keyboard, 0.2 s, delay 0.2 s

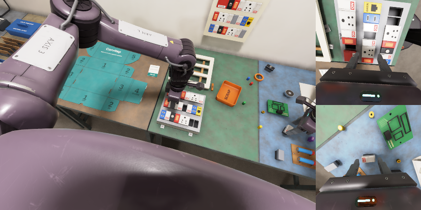R 611 657 222, 0 100 0, 69 0 73, 56. L 75 620 343, 0 100 0, -29 0 -96, 56. Base. Camera 710, 0 89 46, 100 0 0

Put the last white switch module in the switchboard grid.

R> f4
